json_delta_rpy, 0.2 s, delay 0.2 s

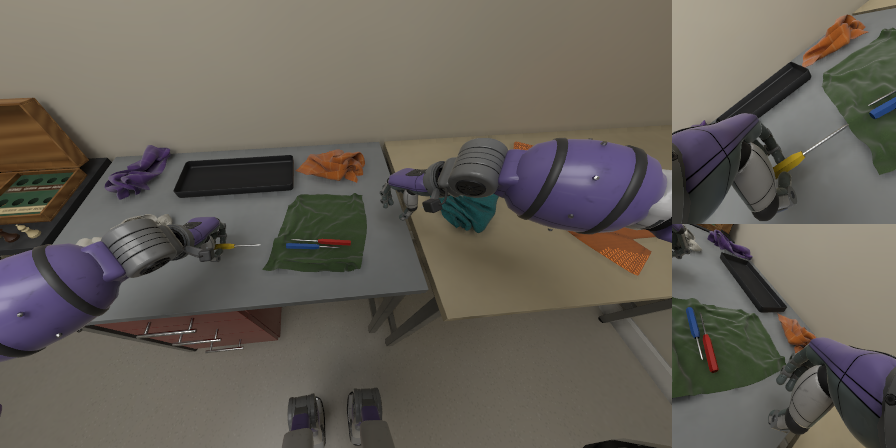R 476 -182 912, 0 0 -100, 87 50 0, 34, tips 15 22 124, 24 72 126, 6 71 125, -10 40 66. L 437 254 847, 0 0 -100, -100 4 0, 4, tips 18 -33 106, 18 -60 107, 7 -45 64, -10 -42 58. Base. Head -5 55. Camera 143 -6 1341, 57 -5 -82, -9 -100 0

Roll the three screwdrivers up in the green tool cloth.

{"left": {"position": {"x": 7.5, "y": -33.8, "z": 0.0}, "rotation": {"roll": 0.0, "pitch": 0.0, "yaw": -0.4}, "grip": 0.00}}
